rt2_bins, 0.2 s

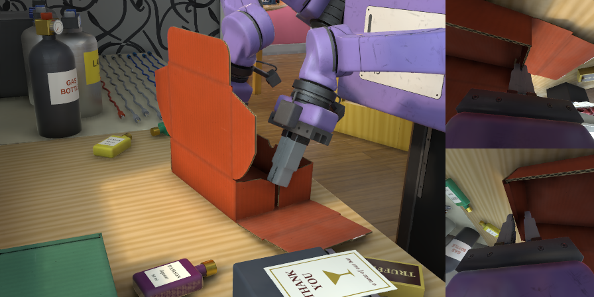R 462 -152 803, 21 -31 -93, 0 95 -31, 22. L 460 72 792, 44 3 -90, -8 100 0, 2. Base. Camera 910 650 1119, -48 -80 -36, -86 51 0

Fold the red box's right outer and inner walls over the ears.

0 128 138 131 153 133 126 194 128 128 128 128 128 128 255 128 128 128
